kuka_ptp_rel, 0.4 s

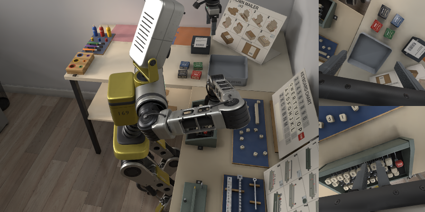R joints 113 19 -109 117 -75 71 115, 328 -29 87, 0 0 -100, -39 -92 0, 20. L joints -13 129 26 88 128 -99 15, 387 392 316, 0 0 -100, 0 100 0, 110. Torso joints 376. Base. Camera 73 -932 1051, 1 73 -69, 99 -7 -7

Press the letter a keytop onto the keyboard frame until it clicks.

R: PTP_REL {A1 -5.32, A2 -9.36, A3 -2.44, A4 -24.90, A5 2.61, A6 0.83, A7 1.67}
L: PTP_REL {A1 0.02, A2 -0.13, A3 -0.08, A4 0.24, A5 -0.10, A6 0.17, A7 0.10}
SET_torso({t1 1.4})
